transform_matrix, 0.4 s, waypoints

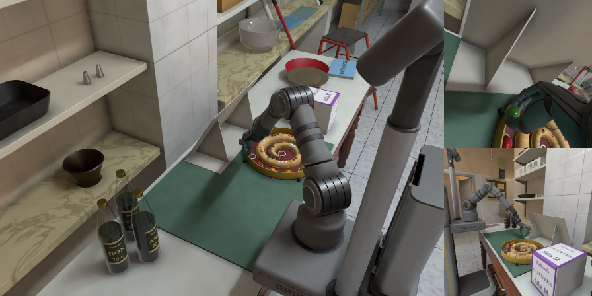R 457 -359 87, 1 1 -100, 70 -71 -1, 20, tips 12 23 104, 20 55 106, 5 55 105. Base. Camera -59 763 1045, 39 -69 -61, -87 -49 0
matrix: 0.710 0.704 0.005 0.457 0.704 -0.710 0.015 -0.359 0.014 -0.007 -1.000 0.087; gripper: 0.020; thumb: 0.012 0.023 0.104; index: 0.020 0.055 0.106; middle: 0.005 0.055 0.105
base: 0.000 0.000 0.000

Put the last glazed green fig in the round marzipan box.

matrix: 0.867 0.499 0.004 0.464 0.499 -0.867 0.003 -0.412 0.005 -0.001 -1.000 0.075; gripper: 0.005; thumb: 0.013 0.030 0.102; index: 0.020 0.051 0.104; middle: 0.006 0.053 0.104
base: 0.000 -0.001 0.000
